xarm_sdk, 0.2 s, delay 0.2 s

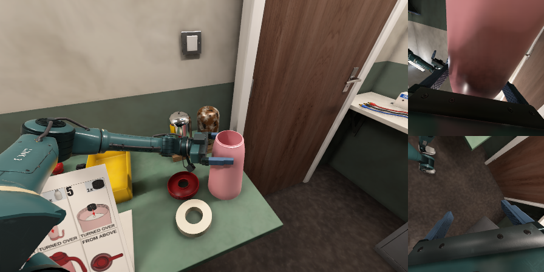R 415 -384 352, 28 23 -93, 87 34 35, 110. L 537 134 194, 31 -95 5, 95 31 1, 110. Base. Head 24 36. Camera 109 35 561, 74 33 -59, 40 -91 0
right.set_servo_cartesian([415.0, -384.0, 352.4, 159.6, -6.0, 113.5])
right.set_gripper_position(850)
left.set_servo_cartesian([536.9, 134.5, 194.1, 13.3, 87.1, -58.6])
left.set_gripper_position(848)
base.move(0.0, 0.0, 0.0)
head.move(23.8, 36.4)

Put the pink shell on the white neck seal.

right.set_servo_cartesian([414.9, -384.1, 352.3, 159.6, -6.0, 113.5])
left.set_servo_cartesian([537.6, 132.8, 190.5, 14.1, 87.1, -57.8])
base.move(-0.2, -0.1, 0.0)
